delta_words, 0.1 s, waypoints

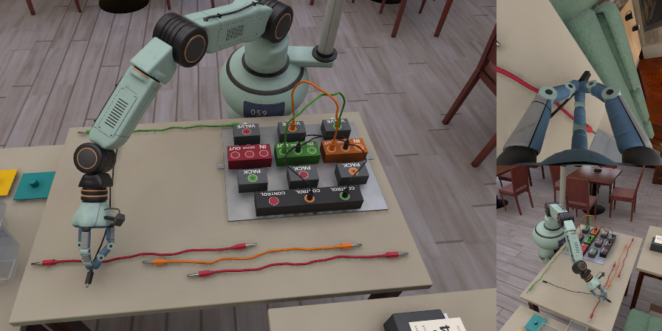R -364 827 392, -3 66 -75, -87 -38 -30, 0, tips 0 -7 147, 4 3 145, -6 5 148. Base. Camera 884, 1 76 65, 100 -1 0

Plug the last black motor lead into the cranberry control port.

R right 71 up 52 away 29 tipaway 13 ccw 6 tipleft 4t500508496i496497498m510493494 B500500500
